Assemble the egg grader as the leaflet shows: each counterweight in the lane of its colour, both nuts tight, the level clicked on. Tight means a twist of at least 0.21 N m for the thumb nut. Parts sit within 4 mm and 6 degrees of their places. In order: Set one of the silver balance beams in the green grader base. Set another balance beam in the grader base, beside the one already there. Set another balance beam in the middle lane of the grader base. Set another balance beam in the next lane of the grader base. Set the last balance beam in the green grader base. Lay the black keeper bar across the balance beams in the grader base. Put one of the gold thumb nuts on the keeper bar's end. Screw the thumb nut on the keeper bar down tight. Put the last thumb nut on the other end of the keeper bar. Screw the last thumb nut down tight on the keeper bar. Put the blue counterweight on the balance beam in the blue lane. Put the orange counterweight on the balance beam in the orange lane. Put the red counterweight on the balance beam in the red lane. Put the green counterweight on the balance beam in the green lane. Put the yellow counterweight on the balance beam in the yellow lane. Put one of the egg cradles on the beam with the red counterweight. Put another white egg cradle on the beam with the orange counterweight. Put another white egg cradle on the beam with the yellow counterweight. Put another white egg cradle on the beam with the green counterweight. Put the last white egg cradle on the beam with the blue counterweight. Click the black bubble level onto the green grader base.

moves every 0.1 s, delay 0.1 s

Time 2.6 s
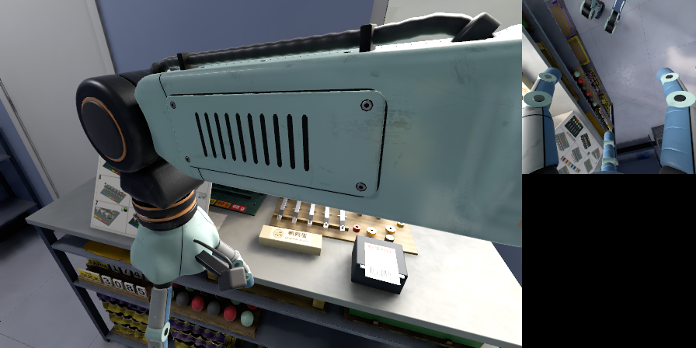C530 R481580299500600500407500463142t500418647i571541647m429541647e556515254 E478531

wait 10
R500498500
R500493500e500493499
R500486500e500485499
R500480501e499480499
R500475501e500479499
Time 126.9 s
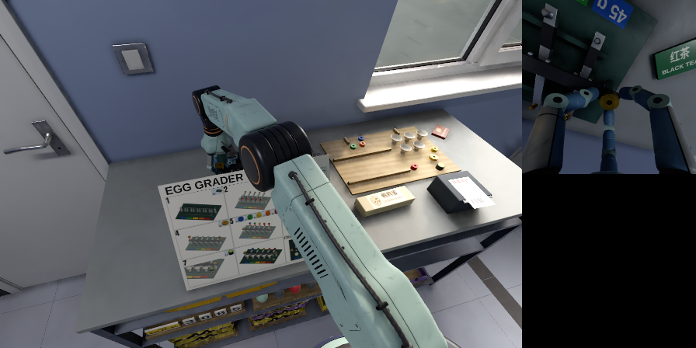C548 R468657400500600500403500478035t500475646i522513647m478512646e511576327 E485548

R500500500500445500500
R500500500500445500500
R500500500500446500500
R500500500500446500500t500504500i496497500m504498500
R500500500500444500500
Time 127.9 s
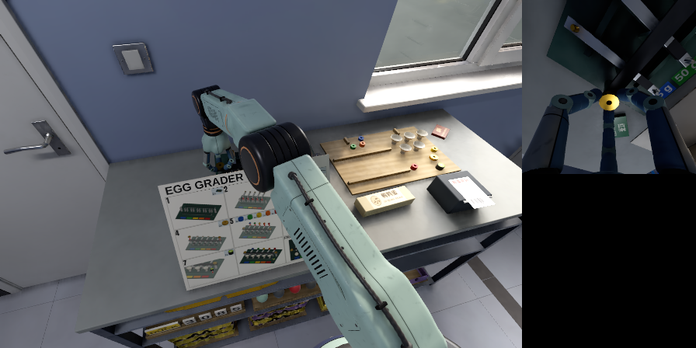C548 R468657400500600500528500404027t500480647i518512647m480511647e511576327 E485548

Rt500511495i483489491m517491491
R500500500500503500500t500517491i477485486m524487486
R500500500500519500500t500517491i478485486
R500500501500537500500
R500499501500545500500i477486486m521486487
R500499500500547500500
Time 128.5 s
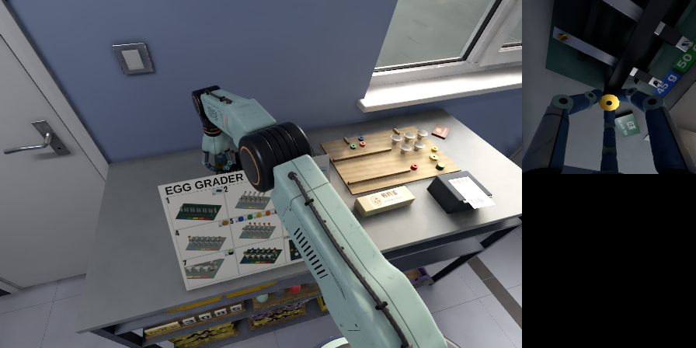C548 R468657400500600500501500400022t500481646i516510647m484511646e511577327 E485548

R500500500501547500500
R500499500501546500500
R500499501500546500500
R500499501500545500500
R500499501500546500500
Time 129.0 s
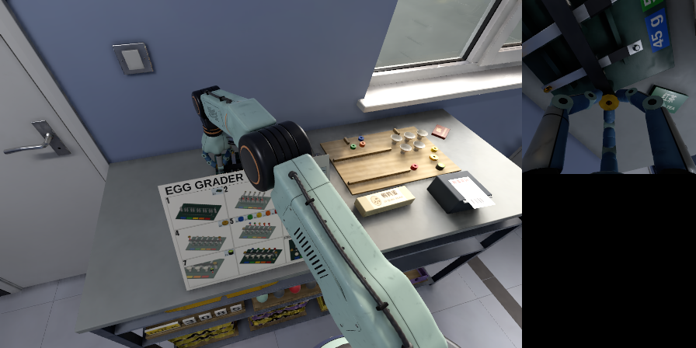C548 R468657400500600500424500435022t500481646i516510647m483510646e511576327 E485548

R500499500500546500500
R500499500500547500500
R500499500500546500500
R500499500500539500500
R500500501500533500500i475490485m519484487
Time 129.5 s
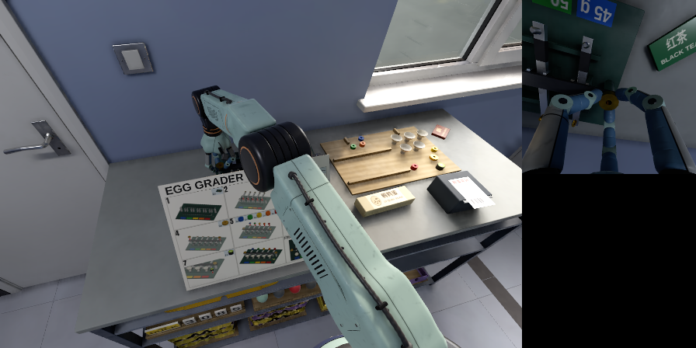C548 R468657400500600500401500516023t500481646i518508647m484511646e511576327 E485548

R500500500501530500500i473493485
R500499500501528500500t500517491i471496485
R500499501501521500500i472498487m520484487
R500499501500513500500
R500499502500510500500
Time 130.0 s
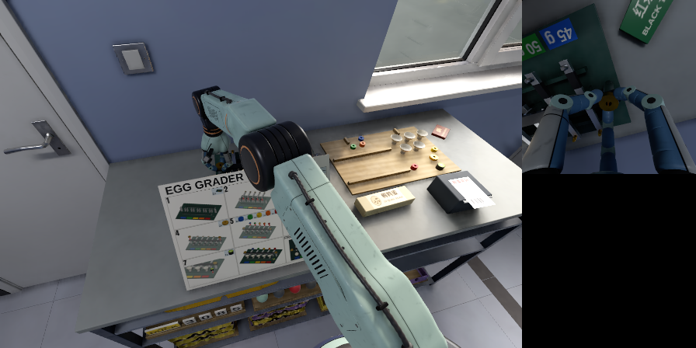C548 R468657400500600500423500564022t500481646i517506646m481508646e512576327 E485548

R501499502500510500500i476494487m524488486
R501499502501510500500
R501499502501510500500
R501499502500517500500
R501499502500525500500i476495487m525489486
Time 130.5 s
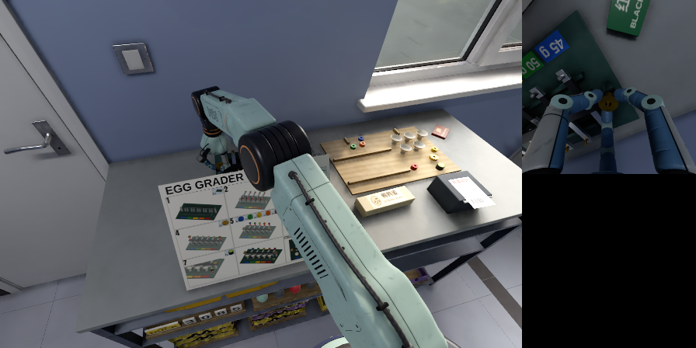C548 R468657399500600500437500577022t500482646i516507646m480507647e511575327 E485548

R501499502500528500500
R501499502500529500500
R502499502500529500500i475497487m522483485
R502499501500527500500i475498487m520480485
R502499501500521500500m518478485
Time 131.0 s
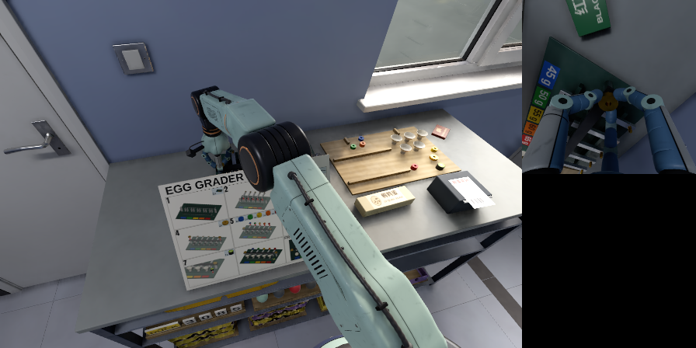C548 R468657400500600500482500598022t500481646i516507646m484514647e511576327 E485548

R502499501500515500500i475499487m517475485
R502499501499511500500i475499488m516473486
R503499500499510500500i476500488m515472485
R503499500500510500500
R503499500500511500500
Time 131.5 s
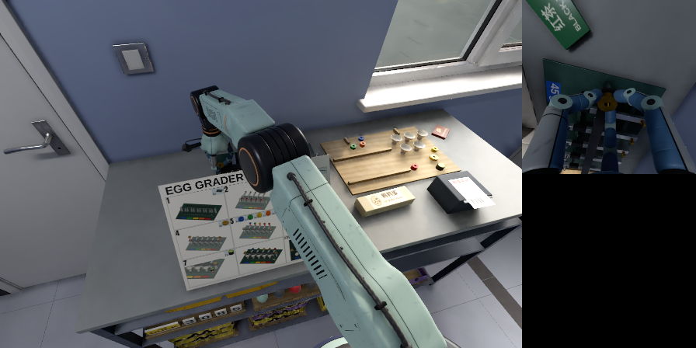C548 R468657400500600500510500599022t500481646i514508646m483513646e511577327 E485548

R503499500500517500500
R503499500500525500500
R503499499500529501500
R503499499500529501500i479498489
R503499499499529500500
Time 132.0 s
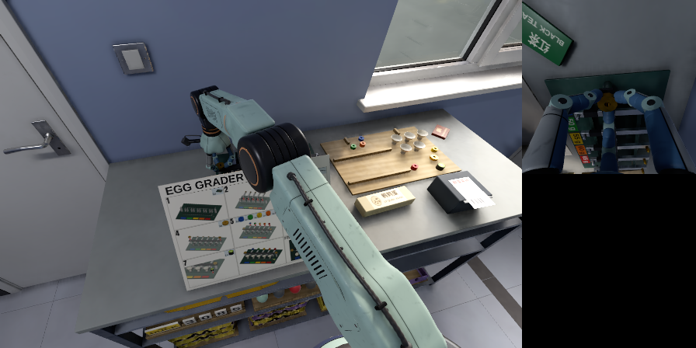C548 R468657400500600501546499589022t500481646i513509645m481510647e511576326 E485548

R503499499499529500500
R502499498500529500500
R502499498500529500500
R502499498500530500500
R501499498500528500500
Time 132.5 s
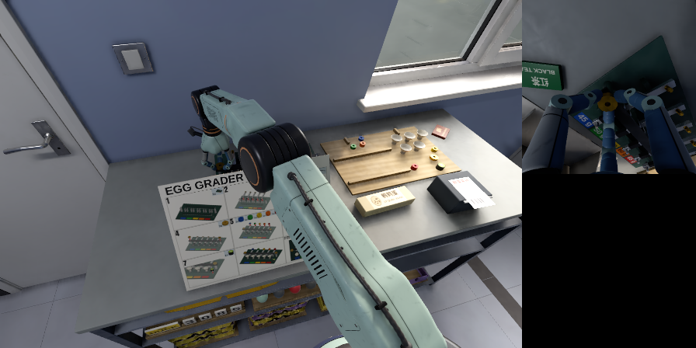C548 R468657400500600500585500553022t500481646i514508646m482510646e511577327 E485548

R501499498500521500500t500518491i478500490m518477485
R500499499500496500500
hold
hold
hold
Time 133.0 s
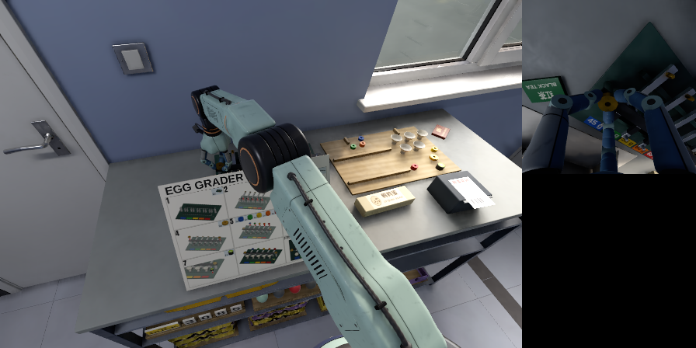C548 R468657400500600500593499537022t500481646i515508646m481510646e511577327 E485548

hold
R500499499500504500500
R500499499500508500500t500519490i477500489m520477484
R500499499500506500500m520476484
hold
Ri477501490
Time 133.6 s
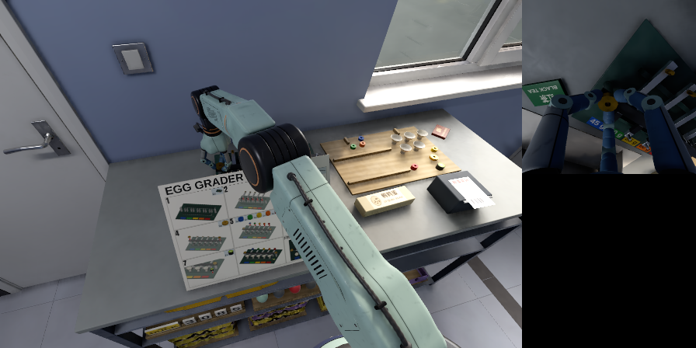C548 R468657400501600501595499531022t500481646i515508646m482510646e511577327 E485548

hold
Rt500514493i484497492m518484488
Rt500505498i494500498m505493497
Rt500499500i501501500m499500500
R500498500t500497500i502502500m497501500
R501497500t500495500i503503500m495501500
R501493500t500493500i506506500m495502500
R500489500t500495500m497501500
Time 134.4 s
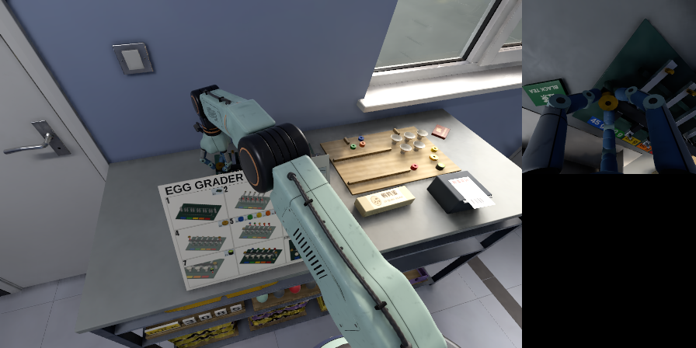C548 R468656400501600500595499530028t500478646i518509646m479512647e511577327 E485548

R499484500i504503500m499501500
R500482500
R500484500t500500501
R500488500
R500494499
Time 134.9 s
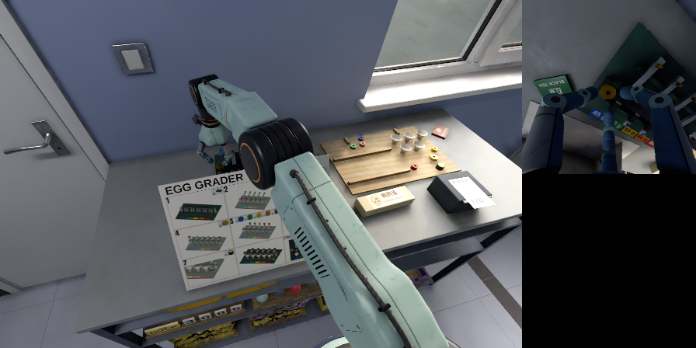C548 R468648400500600501595499530038t500473646i523514646m476514647e512573326 E485548

R500498500
hold
hold
B500499500
B500497500
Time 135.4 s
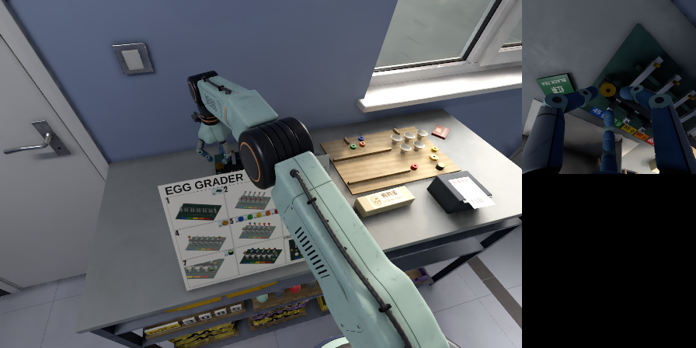C548 R468647400501600500595499530038t500473647i523514646m476514647e512573326 E485548

B500493500
B500488500
B500484500
B500481500
B500478500
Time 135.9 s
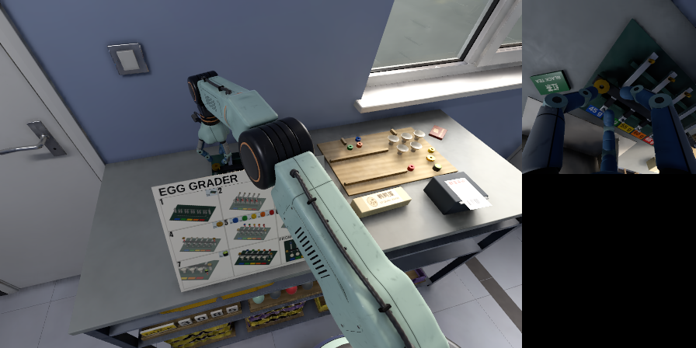C548 R468647400501600500595499530038t500473647i523514646m476514647e512573326 E485548

B500475500
B500472500
B500469500
B500468499
B500466499
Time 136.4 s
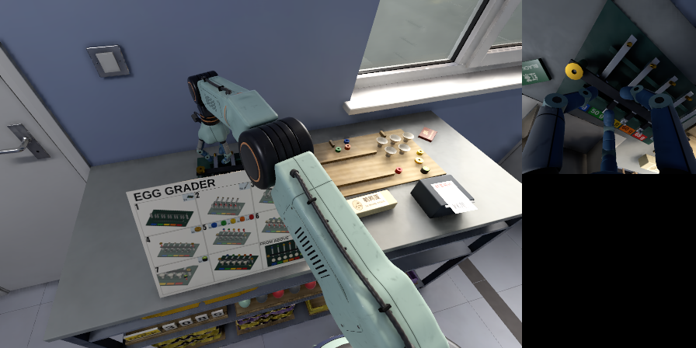C548 R468647400501600500595499530038t500473647i523514646m476514647e512573326 E485548

B500464500
B500463500
B500462500
B500462500
B500461500
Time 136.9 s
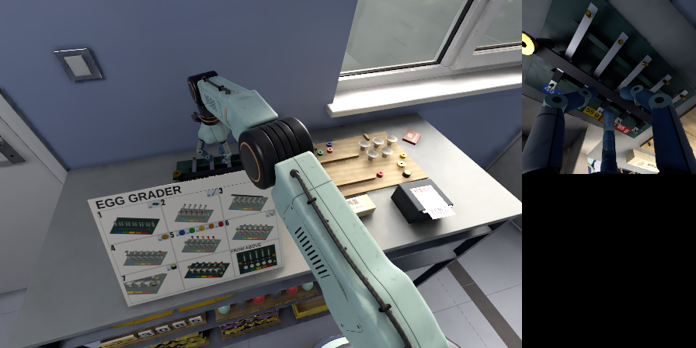C548 R468647400501600500595499530038t500473647i523514646m476514647e512573326 E485548

B500462500
B500462500
B500464500
B500466500
B501468500
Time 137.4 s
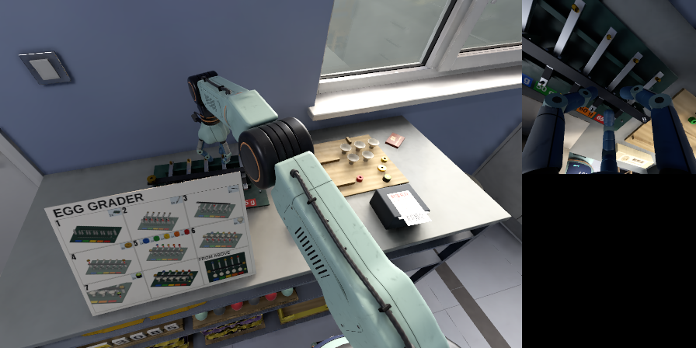C548 R468647400500600500595499530038t500473647i523514646m476514647e511573326 E485548

B501469500
B500472499
B500475499
B500478500
B500481500
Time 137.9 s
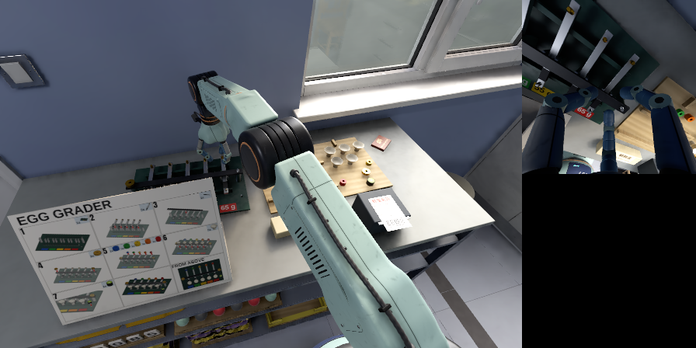C548 R468647400500600500595499530038t500473647i523514646m476514647e511573326 E485548

B500485500
B500489500
B500493500
hold
hold
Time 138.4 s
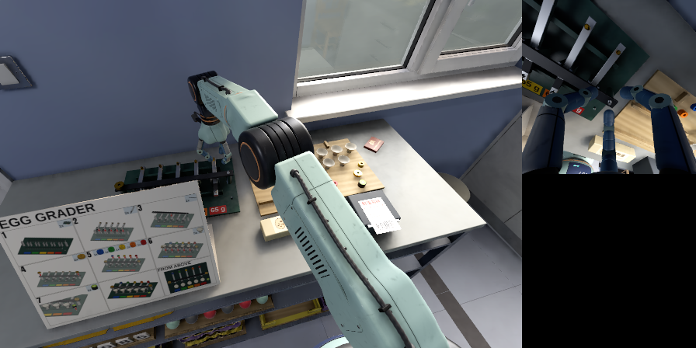C548 R468647400500600500595499530038t500473647i523514646m476514647e511573326 E485548

hold
hold
hold
R509500500500495500500t500498500i501501500m499501500
R519500500500490500500
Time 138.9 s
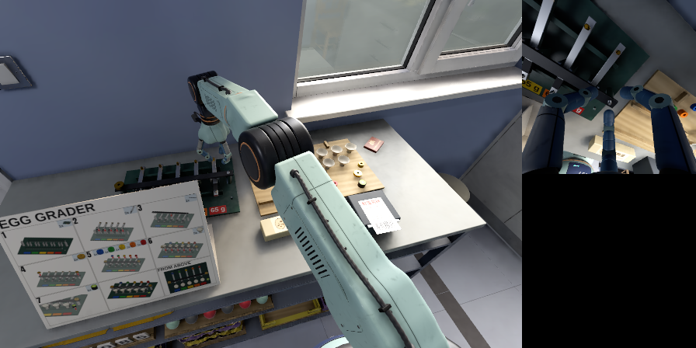C548 R468647400501600500595499530038t500473647i523514646m476514647e512573326 E485548

R530499501500484500500
R540499501499479500500i501500500
R551500501499474500500
R559500501500469500500
R563499501500467500500
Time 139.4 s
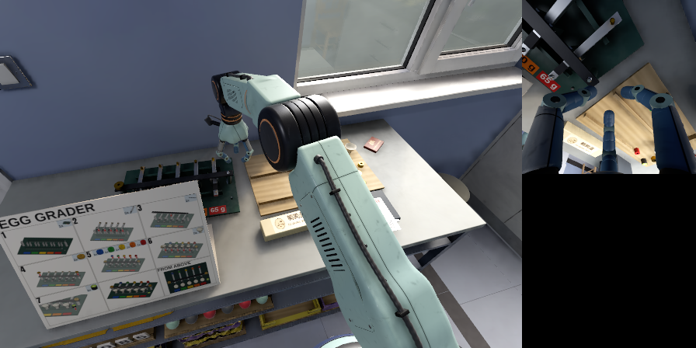C548 R486647401500600500580500560041t500471647i525514646m475514647e521561325 E485548

R562499501499467499500
R563500501499466499500
R564500502500465500500
R563500501500466500500
R564500501500466499500
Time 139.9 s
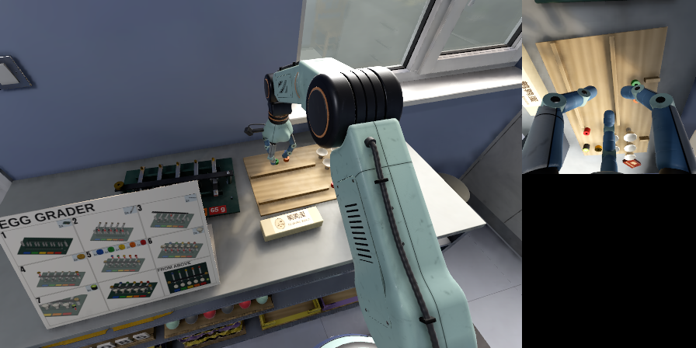C548 R520647402500600501529500596041t500471647i525514646m475514647e538550324 E485548

R563500501499466499500
R563500502499466499500
R563500502500466499500
R563500501500466500500
R562500501500466500500
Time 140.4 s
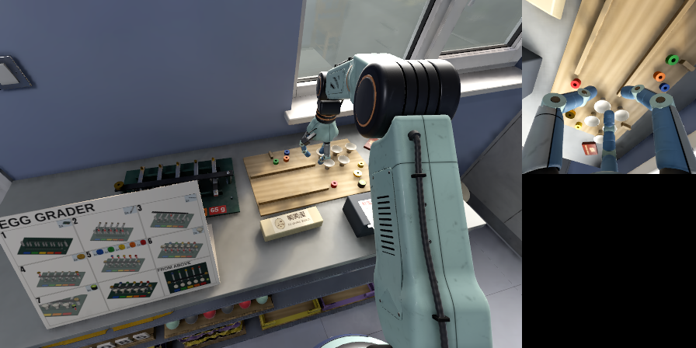C548 R555647403500600500466500594041t500471647i525514646m475514647e555547324 E485548

R563501502500466499500
R560505502500468499500
R555512501499470499500
R538523501500479500500
R521532500500488500500
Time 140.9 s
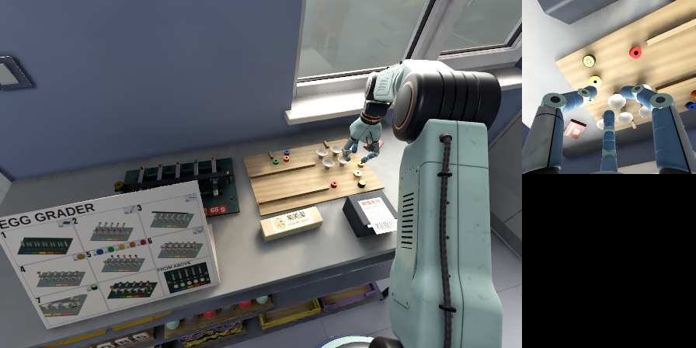C548 R588649404500600500418500558041t500471647i525514646m475514647e571553326 E485548

R509530500500495499500
R502520500
R499511500
hold
R500500500
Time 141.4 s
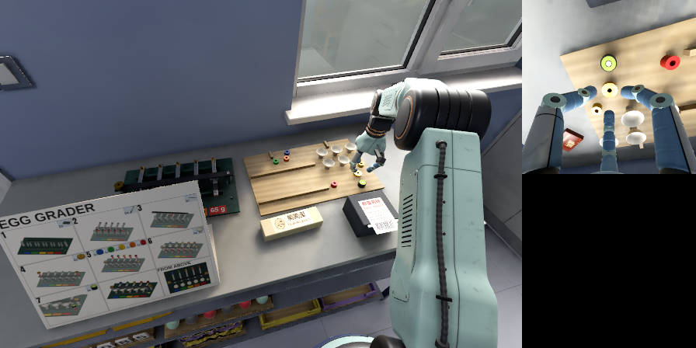C548 R594662404500600500413500548041t500471647i525514646m475514647e574560329 E485548

hold
R500501500
R500508500
R500515499501500500500
R500517499
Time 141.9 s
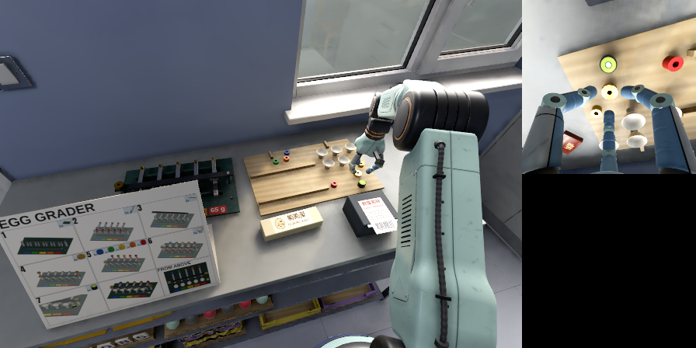C548 R594664404500600500413500549041t500471647i525514646m475514647e574560330 E485548

R500516500t500506500i496498500m504497500
R499511500
Rt500506500i496498500m504497500
R500501500t500505500i496498500m505497500
Ri496498500
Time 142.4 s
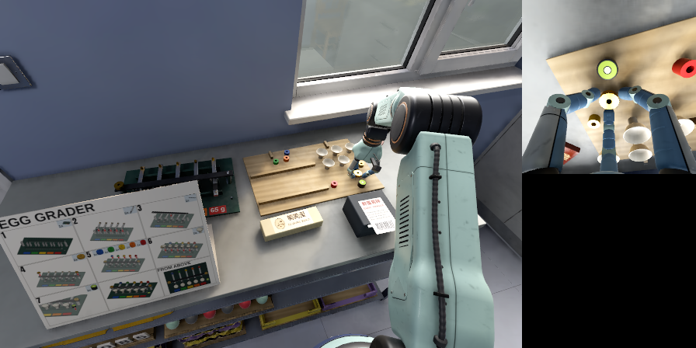C548 R594670404500600501413500549031t500477647i521512646m479512647e575563331 E485548

Rt500503499i498499499m503499499
Rt500506497i493496497m507496496
Rt500507497m507496496
Rt500507497i492495496m508495496
Rt500509496i489493494m510494495
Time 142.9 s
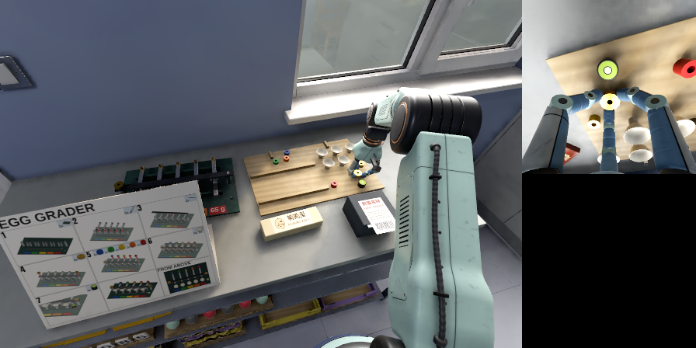C548 R594670404500600501413500549024t500481646i518511646m483510646e575564331 E485548

Rt500509496i487493494m511493495
R500499500t500510496i487493494m512493494
R500491500i487492494
R500481500t500510495m513493493
R500468500t500511495i487492493
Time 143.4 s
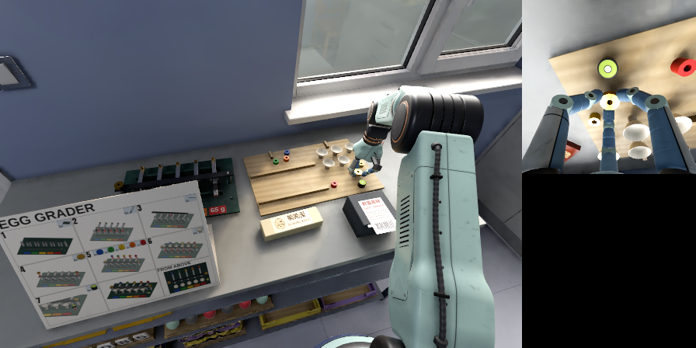C548 R594667404500600501413500549023t500481646i518511646m483509645e575563331 E485548

R497460499499498500500
R482456499500490500500i486491492m513493493
R464461498500481501500t500512495i485490492m515492493
R448476497499472500500t500512494i484490491m515492492
R439493496499467500500t500513494i483490491m516491492
